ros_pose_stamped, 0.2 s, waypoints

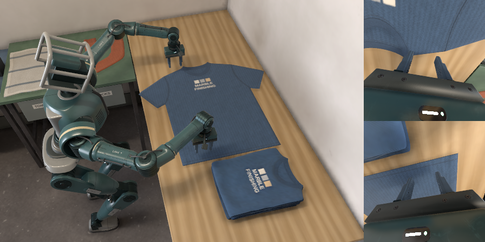R 568 -278 870, 0 0 -100, -100 1 0, 55. L 574 343 876, 0 0 -100, -100 2 0, 55. Base. Camera 297 -1123 2114, 13 63 -76, 97 -23 -3
right_pose: {position: {x: 0.5678, y: -0.2778, z: 0.8704}, orientation: {x: 0.703, y: -0.711, z: 0.000, w: 0.000}}
right_gripper: {position: 0.0555}
left_pose: {position: {x: 0.5742, y: 0.3426, z: 0.8762}, orientation: {x: 0.701, y: -0.713, z: -0.001, w: 0.000}}
left_gripper: {position: 0.0546}
base: {forward: 0.0000, left: 0.0000, turn_left: 0.000}

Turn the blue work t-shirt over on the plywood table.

right_pose: {position: {x: 0.5691, y: -0.2782, z: 0.8614}, orientation: {x: 0.703, y: -0.711, z: 0.000, w: 0.000}}
left_pose: {position: {x: 0.5720, y: 0.3425, z: 0.8672}, orientation: {x: 0.702, y: -0.713, z: -0.001, w: 0.000}}
base: {forward: -0.0001, left: -0.0001, turn_left: 0.000}
